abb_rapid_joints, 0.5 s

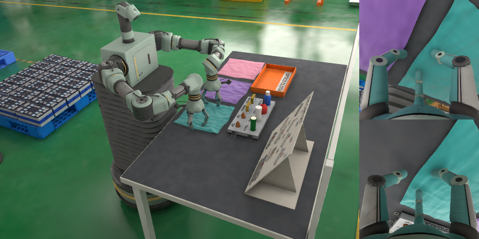R joints 84 31 -84 103 -137 120 119, 487 -142 24, 0 -7 -100, -3 100 -7, 58, tips 0 -37 146, 32 18 146, -32 18 146. L joints 81 24 -80 102 -143 127 3, 480 93 24, 0 7 -100, 88 -48 -3, 58, tips 0 37 147, 32 -18 147, -32 -19 147. Torso joints 253. Base. Camera 1138 -1270 990, -45 68 -58, 86 49 -9
T_ROB_R: MoveAbsJ [83.9,31.2,-84.1,103.5,-137.1,120.2,118.8], vmax, fine, tool0;
T_ROB_R: g_MoveTo 57.6;
T_ROB_R: Set_thumb [0.0,-36.7,146.2];
T_ROB_R: Set_index [31.9,18.3,146.5];
T_ROB_R: Set_middle [-31.9,18.3,146.5];
T_ROB_L: MoveAbsJ [80.9,24.0,-80.1,101.8,-143.2,126.9,2.9], vmax, fine, tool0;
T_ROB_L: g_MoveTo 57.7;
T_ROB_L: Set_thumb [0.0,36.9,146.9];
T_ROB_L: Set_index [31.8,-18.4,146.5];
T_ROB_L: Set_middle [-31.9,-18.5,146.7];
Set_torso [252.8];
Set_base [0.0,0.0,0.0];

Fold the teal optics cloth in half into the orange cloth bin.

T_ROB_R: MoveAbsJ [83.7,31.2,-84.1,103.6,-137.2,120.1,119.0], vmax, fine, tool0;
T_ROB_R: g_MoveTo 58.0;
T_ROB_R: Set_thumb [0.0,-36.1,145.9];
T_ROB_R: Set_index [32.3,18.4,146.6];
T_ROB_R: Set_middle [-32.3,18.4,146.6];
T_ROB_L: MoveAbsJ [80.5,24.1,-80.2,101.8,-143.4,126.6,3.0], vmax, fine, tool0;
T_ROB_L: g_MoveTo 57.9;
T_ROB_L: Set_thumb [0.0,37.0,146.9];
T_ROB_L: Set_index [31.9,-18.6,146.4];
T_ROB_L: Set_middle [-32.0,-18.7,146.7];
Set_base [0.0,-0.1,0.0];
